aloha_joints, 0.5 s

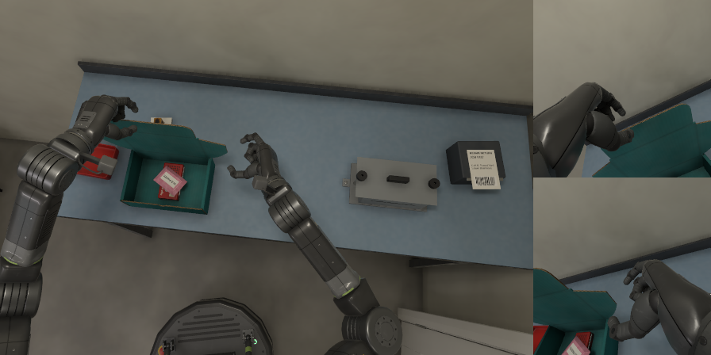R joints 52 51 -47 96 50 -38 88, 625 -216 186, 39 76 -52, 89 -45 0, 40, tips 15 9 117, 15 85 118, 6 44 74, -10 40 66, -22 39 59. L joints 76 7 -38 70 36 -67 30, 685 -1 311, 30 -33 -90, -91 19 -37, 14, tips 15 -26 125, 15 -67 125, 6 -43 75, -10 -40 66, -22 -39 59. Torso joints 317. Base. Camera 316 -263 1050, 27 -2 -96, -9 -100 0
[1.321, 0.130, -0.671, 1.215, 0.632, -1.172, 0.520, 0.15, 0.015, -0.026, 0.125, 0.015, -0.067, 0.125, 0.006, -0.043, 0.075, -0.010, -0.040, 0.066, -0.022, -0.039, 0.059, 0.903, 0.894, -0.812, 1.679, 0.872, -0.669, 1.543, 0.42, 0.015, 0.009, 0.117, 0.015, 0.085, 0.118, 0.006, 0.044, 0.074, -0.010, 0.040, 0.066, -0.022, 0.039, 0.059, 0.317, 0.000, 0.000, 0.000]

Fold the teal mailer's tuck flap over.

[1.322, 0.130, -0.671, 1.218, 0.632, -1.174, 0.522, 0.15, 0.015, -0.026, 0.125, 0.015, -0.068, 0.125, 0.006, -0.043, 0.075, -0.010, -0.040, 0.066, -0.022, -0.039, 0.060, 0.911, 0.860, -0.821, 1.614, 0.886, -0.620, 1.511, 0.42, 0.016, 0.008, 0.117, 0.015, 0.085, 0.118, 0.006, 0.044, 0.074, -0.010, 0.040, 0.065, -0.021, 0.039, 0.059, 0.317, 0.000, 0.000, 0.000]
